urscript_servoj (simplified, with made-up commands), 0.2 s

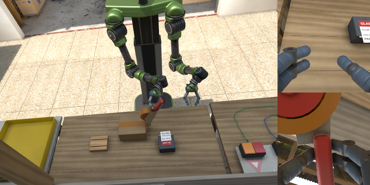R joints -47 9 100 -92 -82 -51, 602 27 1088, 96 -3 -28, -10 89 -45, 16, tips 0 -18 144, 12 15 146, -12 15 146. L joints 28 -1 123 59 -100 63, 539 298 1024, 72 -6 -69, -8 -100 1, 40, tips 0 29 145, 12 -28 147, -12 -28 147. Torso joints 664. Base. Camera 1436 31 2273, -64 -8 -76, 1 99 -12
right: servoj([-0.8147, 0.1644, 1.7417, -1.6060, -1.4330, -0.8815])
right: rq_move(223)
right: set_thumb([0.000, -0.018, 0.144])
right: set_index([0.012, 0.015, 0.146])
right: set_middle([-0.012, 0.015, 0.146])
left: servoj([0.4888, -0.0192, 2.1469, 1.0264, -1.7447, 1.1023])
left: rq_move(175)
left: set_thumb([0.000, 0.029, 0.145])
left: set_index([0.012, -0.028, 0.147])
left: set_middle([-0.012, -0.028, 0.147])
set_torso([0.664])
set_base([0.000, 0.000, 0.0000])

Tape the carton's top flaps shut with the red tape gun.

right: servoj([-0.8665, 0.2147, 1.5800, -1.7329, -1.4363, -0.9192])
right: rq_move(253)
right: set_thumb([0.000, 0.006, 0.132])
right: set_index([0.012, -0.003, 0.139])
right: set_middle([-0.012, -0.005, 0.137])
left: servoj([0.4881, -0.0192, 2.1463, 1.0236, -1.7432, 1.1009])
left: rq_move(174)
set_base([0.000, 0.000, 0.0001])
